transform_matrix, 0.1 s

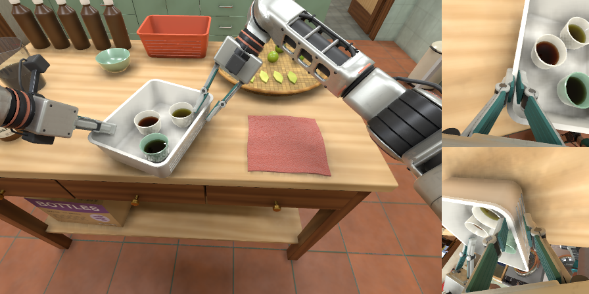R 649 64 868, -27 55 -79, -31 -83 -47, 28. L 573 298 867, 57 -27 -78, -35 -93 6, 5. Camera 206 4 1244, 64 3 -77, 4 -100 0
right matrix: 0.911 -0.307 -0.274 0.649 -0.116 -0.830 0.545 0.064 -0.395 -0.465 -0.792 0.868; gripper: 0.028
left matrix: 0.743 -0.350 0.570 0.573 -0.235 -0.935 -0.266 0.298 0.626 0.064 -0.777 0.867; gripper: 0.005

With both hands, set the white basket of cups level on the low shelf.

left matrix: 0.738 -0.350 0.577 0.573 -0.250 -0.936 -0.248 0.298 0.627 0.039 -0.778 0.866; gripper: 0.000
